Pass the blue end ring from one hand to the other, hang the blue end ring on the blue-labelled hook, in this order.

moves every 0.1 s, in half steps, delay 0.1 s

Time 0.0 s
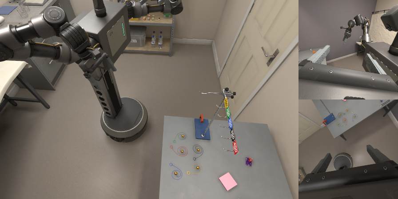C554 R450637377540590484457503410110e360584372 L498601479446507416419523554110e547648575

hold
B503500496
B509500486
B519500472
R504502496 L505502494 B528499458
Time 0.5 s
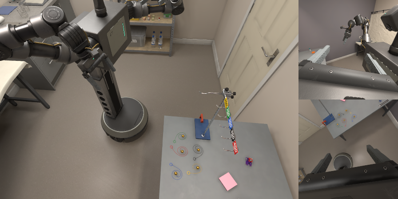C554 R448637376540590483455503411110e360584373 L499601477444507418421524556110e549648572

B537498446
R504504493 B543497436
B549497430
B551497427
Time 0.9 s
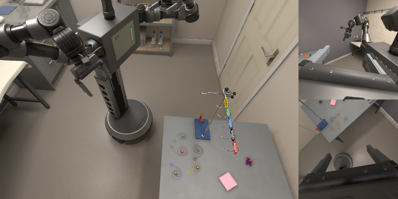C554 R443637365536590476441503419110e355584376 L510601455431507428431523569110e572648544

B553496423
L499500499 B551496423
B549497429
B544497438
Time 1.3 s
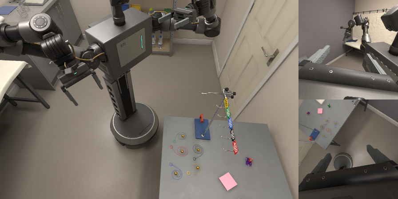C554 R432637352530590469424503435110e349584383 L518601425416507445448523582110e598648498

B538498445
B530498456
B522499469
B512499483
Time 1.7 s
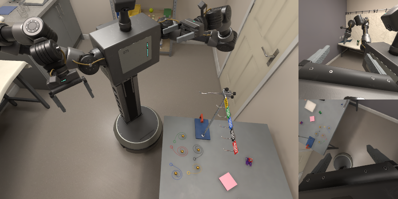C554 R424637344525590465415503447110e346584388 L519601403409507459461523589110e611648461

R502498504 L499498507
L500498508
hold
hold
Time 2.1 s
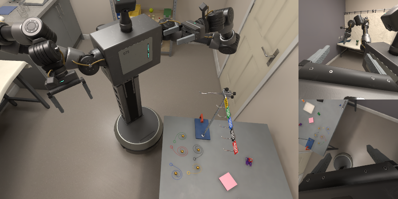C554 R423637344525590465415503448110e346584388 L519601402409507460463523590110e612648455

R500500497
hold
hold
hold
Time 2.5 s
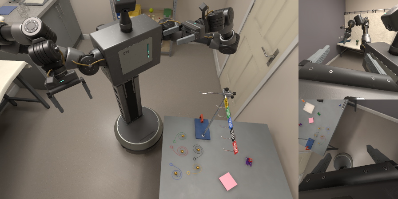C554 R423637343525590465415503448110e346584389 L519601401409507460463523590110e612648455

hold
hold
hold
R500500497
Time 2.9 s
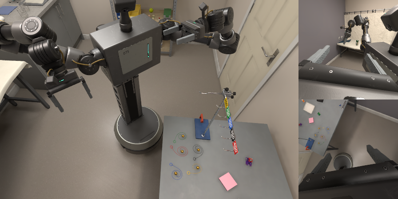C554 R423637344525590464415503448110e346584389 L519601402409507460463523590110e612648455

R503500494501500496500
R504502490503498491500
R505504483504496487500e484528482
R506506476507496484500e482534478
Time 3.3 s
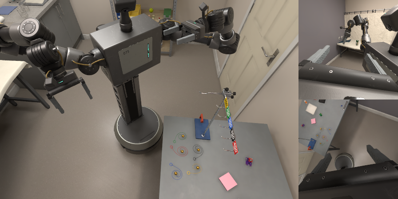C554 R424637342528590466415507447110e344586387 L519601402409507460463523590110e612648455

R509510467508496480500e479544470
R511512461508494477500e478556463
R516516454508494474500e477566457
R517522447510494471500e479576450
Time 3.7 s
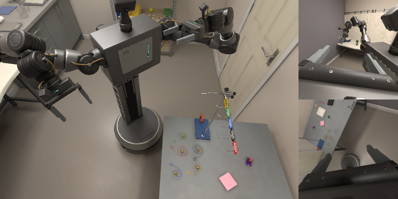C554 R426639335543586472419522445110e340595381 L519601402409507460463523590110e612648455

R518530440512494470500e483586443
R523540434510492469500e490594438
R533552430509492470500
R541566426510492471500
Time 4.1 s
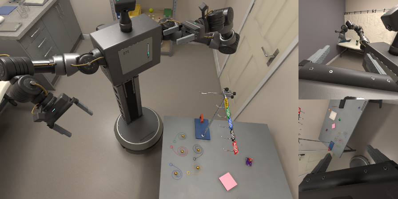C554 R429645325559578480428541444110e337612370 L519601402409507460463523590110e612648455

R551578428513492474500e520606423
R564594429512490476500e536610418
R577606435509490481500e550608421
R592618446508488486500e562602419
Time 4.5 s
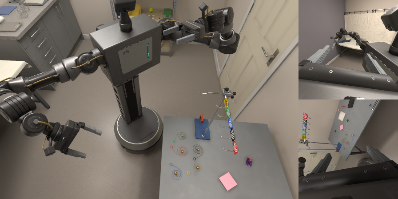C554 R441664308576565493443560444110e341634354 L519601402409507460463523590110e612647455

R606630460508486491500e580602424
R619634475505484494500e591590426
R628642492503482500500e602582432
R633644507499478504500e613572438
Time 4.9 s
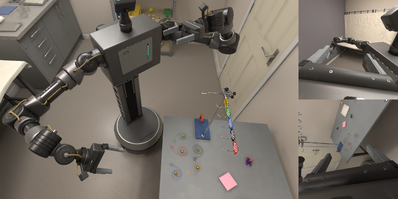C554 R463691300580560505453567442110e357654338 L519601402409507460463523590110e612648455

R632640523495476509500e623566445
R630638537491474513500e630554452
R625632548485470516500e635540459
R613622552481468518500e633528469
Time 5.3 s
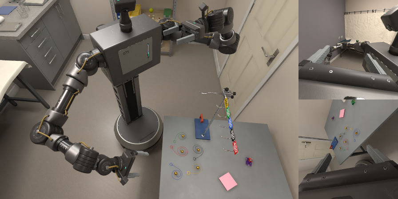C554 R490720306573566517461561431110e382668326 L519601402409507460463523590110e612648455

R602616552477468519500e634520477
R588604550474468519500e630512484
R576592544471466519500e623504492
R563580535471466519500e616498499
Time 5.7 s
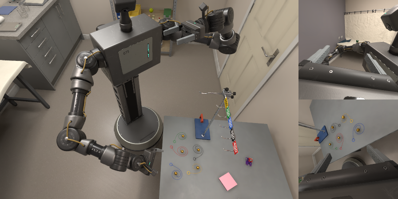C554 R511743316559578522473544415110e410673321 L519601402409507460463523590110e612648455

R553568525469468518500e608492505
R546558518468470517500e595488510
R539546511469472515500e585486511
R531536505472476512500e574488512
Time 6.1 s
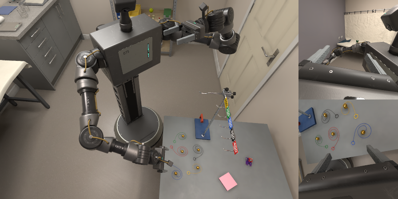C554 R520755321546587517488525404110e432671321 L519601402409507460463523590110e612647455

R527526498475480509500e563486512
R520520497478482509500
R517512497482484508500
R511508497486490506500
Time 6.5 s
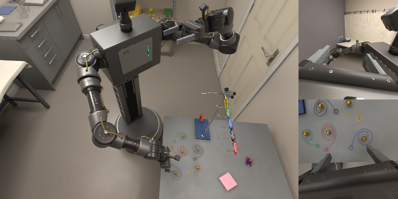C554 R527762321536593506504505400110e446669324 L519601402409507460463523590110e612648455

R508504497492494503500
R503502497
hold
hold
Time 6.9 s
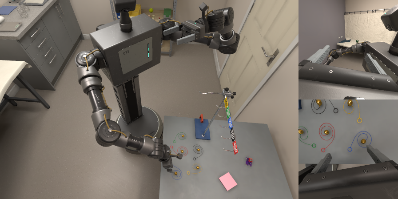C554 R528763320534594503508500400110e450668325 L519601402409507460463523590110e612648455

R504500498500500500460
R510500498500500500460
R511500497500500500460
R510504495500500500460
R506516497500500500460
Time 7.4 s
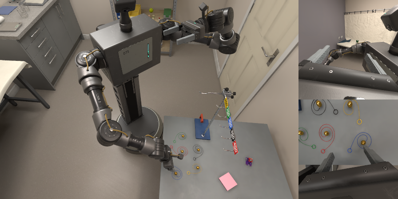C554 R529763320534594503508500400092e452669326 L519601402409507460463523590110e612648455

R501532499500500500466
R500546500
R500552500
R500542500
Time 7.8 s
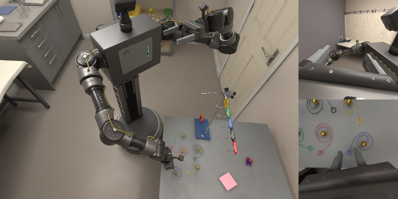C554 R530769319534594503508500400036e454672328 L519601402409507460463523590110e612648455

R499530501
R500518500
R499512501
R500506500
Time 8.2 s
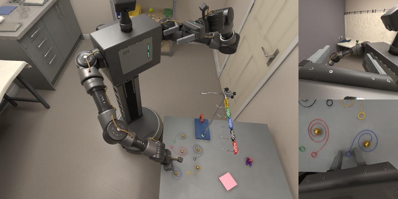C554 R530776319534594503508500400036e456677331 L519601402409507460463523590110e612648455

hold
hold
R500506500500500500479
hold
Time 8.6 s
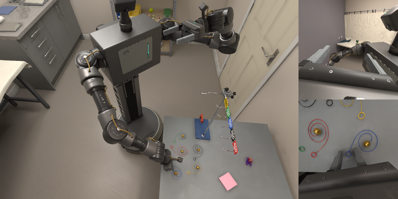C554 R530775319534594503508500400036e456677331 L519601402409507460463523590110e612648455

hold
hold
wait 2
R500502500500500500496
R501492499
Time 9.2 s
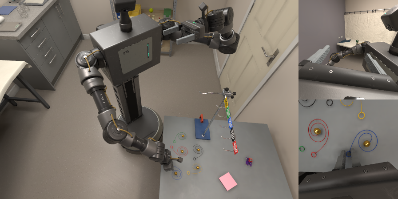C554 R530775319534594503508500400018e456677331 L519601402409507460463523590110e612648455

R501470499
R501442499
R501416496506504497500 L499498499
R504402490512508493500 L496500493503500500500
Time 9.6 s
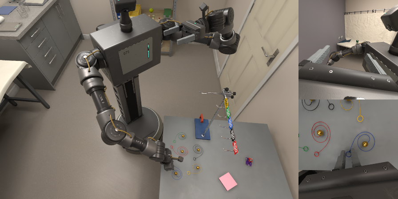C554 R530770319534594503508500400018e454673328 L519601402409507460463523590110e612648455

R505394483521514487500 L492500476509502503500
R508394477526516484500 L489502457514504502500
R510396471531518482500 L484504438520504502500
R512394470533518482500 L481508427524502503500
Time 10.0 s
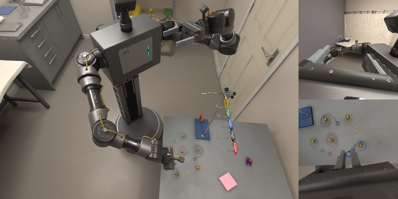C554 R532749316542590511500512401018e446663322 L518601397408508462464518591110e611646450

R513394471535516483500 L479516423526500502500
R513394471533516485500 L478520421524498501500
R512394473533516485500 L479526423524498498500
R510394474535514486500 L479530423524496495500
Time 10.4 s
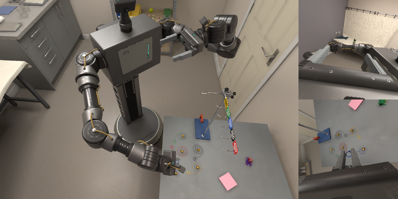C554 R534727310555580525490535407018e441656320 L514604382407513465465501594110e605643439

R509398478536512488500 L480536421524494495500
R508402483536512488500 L483540421522492494500
R504420490535512489500 L488544425521490492500
R503436494536512490500 L489546427520490491487
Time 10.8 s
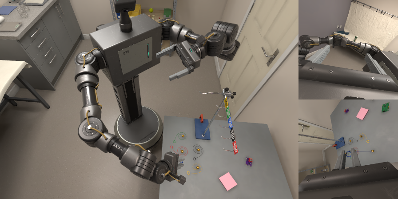C554 R536706305565566537486558420018e441650319 L510611366409522465462487591110e599638429

R501456499538510492500 L493548428520490491500
R500470500539508490500 L499552428519488488474
R500480500539508490500 L505554428518486487500
R499482499538506492500 L509554432517484485487
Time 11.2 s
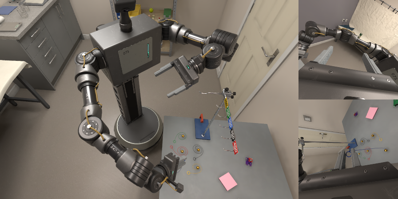C554 R536696304572550548485578440018e442650319 L508621351413533463455477586085e593634422

R500480500538504495500 L515554434515484484500
R500478500538504495500 L521554437514482483488
R501478501538502495500 L529552440512482481500
R500476500539502493500 L536548441509482481488
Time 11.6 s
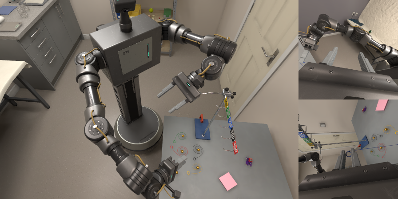C554 R536692304576532556487592464018e447652321 L511633337422547459443473578060e587629417

R501460501538500495500 L542542443508480480500
R500444500537498496500 L548540446506480479488
R500424503528498496500 L554532449506480479500
R499410501518498498500 L558528453505480477500
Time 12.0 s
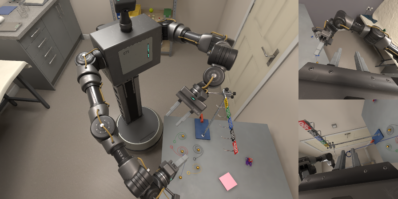C554 R536684304577514563490599490018e452653322 L519642324435560453430477568036e581623413

R499402501 L562518457502478477500
R499406501503500500500e498448496 L562512460501480479500
R500412503 L557504468501484482500
R501422501 L547500476498486484500
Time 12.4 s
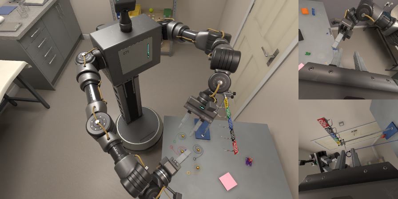C554 R536665304577508564491600499018e450644321 L532647315451569447419486557036e575616411

R500448500 L531498485498490490500
R499472501 L515500492500494494500
L506498497
R500498500
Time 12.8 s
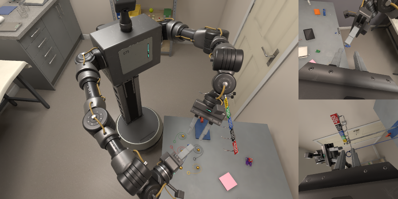C554 R536654304577508564491600499018e450638321 L539647312461573444414493551036e572613410

hold
L499500501
hold
hold
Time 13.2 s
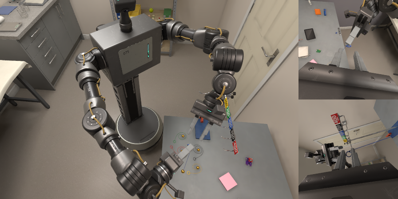C554 R536653304577507564491600499018e450638321 L539647311461573444414493550036e572613410

hold
hold
L499500501
hold
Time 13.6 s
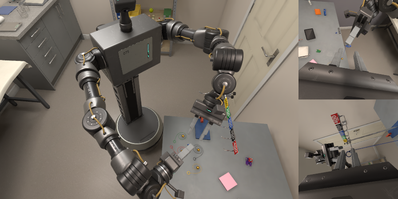C554 R536653304577507564491600499018e450638321 L539647311461573444414493550036e572613410

hold
hold
hold
hold
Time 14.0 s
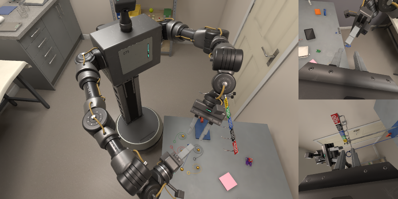C554 R536653304577507564491600499018e450638321 L539647312461573444414493550036e572613410

hold
hold
hold
L500500500
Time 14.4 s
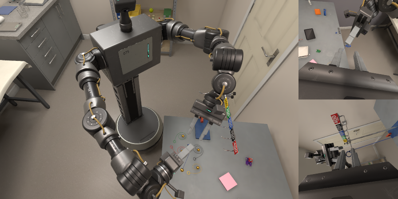C554 R536653304577507564491600499018e450638321 L539647312461573444414493550036e572613410

L497502497
L494510492500496500500
L490518488500494500500
L487524482500492500500
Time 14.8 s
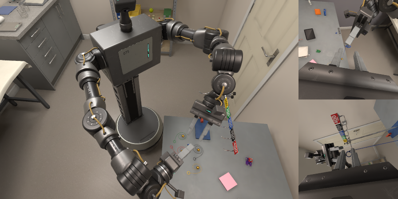C554 R536653304577507564491600499018e450638321 L538648311462573443413493550036e571613410

L487526479500492500500
L487526479500492500500
L488520483500492500500
L493514490
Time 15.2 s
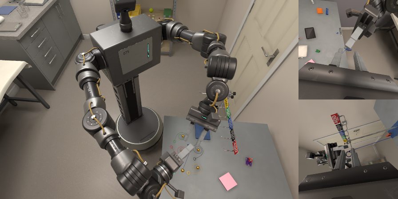C554 R536653304577507564491600499018e450638321 L536653307465573441411493545036e569616407

L497508494
hold
hold
hold
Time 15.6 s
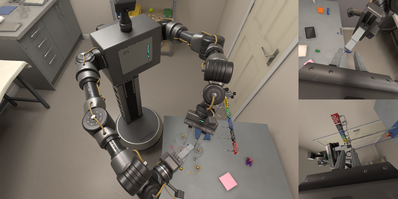C554 R536653304577507564491600499018e450638321 L535655305466573441410493543036e568618406

L499498501500498500479
hold
hold
hold
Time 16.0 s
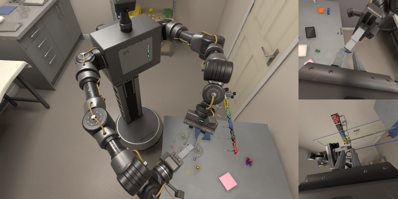C554 R536653304577507564491600499018e450638321 L535655305467573440410493542022e568618406

hold
hold
L500500500500502500495
hold
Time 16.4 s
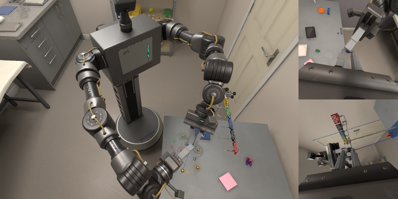C554 R536653304577507564491600499018e450638321 L535655305467573440410493542018e568618406

hold
hold
hold
hold
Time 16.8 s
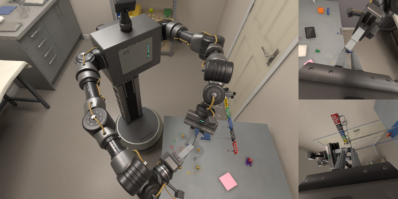C554 R536653304577507564491600499018e450638321 L535655305466573441410493543018e568618406

hold
hold
hold
R500498500500500500518
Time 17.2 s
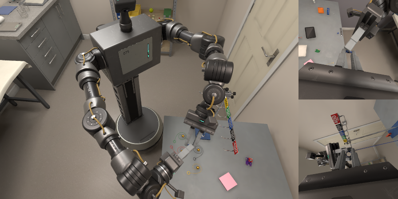C554 R536653304577507564491600499018e450638321 L535655305466573441410493543018e568618406

hold
hold
hold
hold
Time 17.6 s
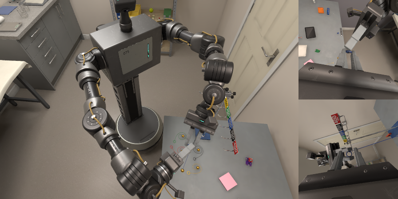C554 R536653304577507564491600499036e450638321 L535655305466573441410493543018e568618406

hold
R497500500
R493500499
R480498492 L501498501501498501500
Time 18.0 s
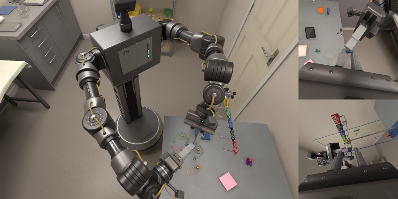C554 R536653304577507564491600499036e450638321 L535655305466573441410493543018e568618406

R461496486 L503498503501496501500
R443494476 L504498507506490503500
R434494474e454492487 L506500508509482505500
R431494474e456490489 L510498510512474508500
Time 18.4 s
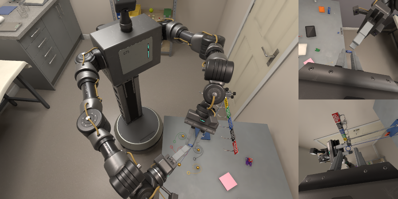C554 R529653301577507564491600499036e444637319 L535655306467574441409491540018e568617406

R440496476 L512498511516468509500
R456496483 L513496512516466509500
R474498492 L515496514514464511500
R489498498 L519496515513464509500
